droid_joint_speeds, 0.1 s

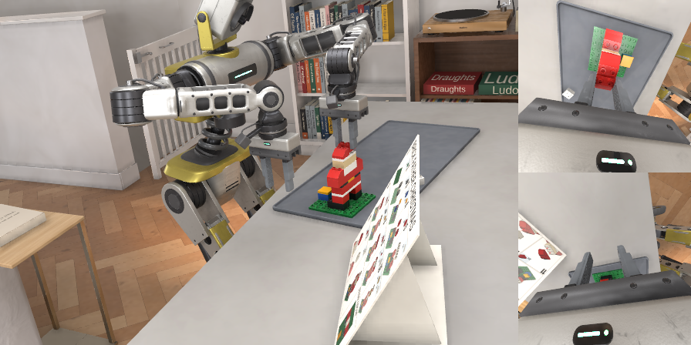R joints 114 58 -112 112 -80 84 -41, 409 -257 152, 1 0 -100, -100 -3 -1, 46. L joints 104 9 -98 83 104 -86 -15, 444 -22 172, 0 0 -100, -100 -4 0, 30. Torso joints 352. Base. Camera 1234 -1235 717, -62 69 -38, 77 62 -13

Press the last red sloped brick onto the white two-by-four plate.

[0.00, 0.00, 0.00, 0.00, 0.00, 0.00, 0.00, 0.58, -0.02, 0.00, -0.01, 0.00, -0.02, 0.02, 0.00, 1.00, 0.000, 0.000, 0.000, 0.00]
